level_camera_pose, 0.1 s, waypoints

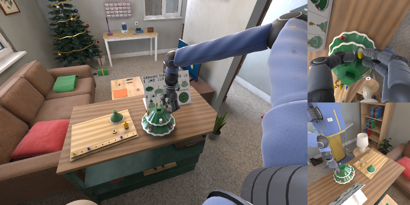R 102 623 658, 0 100 0, 57 0 -82, 19, tips 0 -21 159, 15 20 160, -15 20 160. Camera 785, 0 65 76, 100 0 0
R526656415500600500557500418019t500500500i500500500m500500500

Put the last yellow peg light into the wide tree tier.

R526650414500600499557499418019m500501500
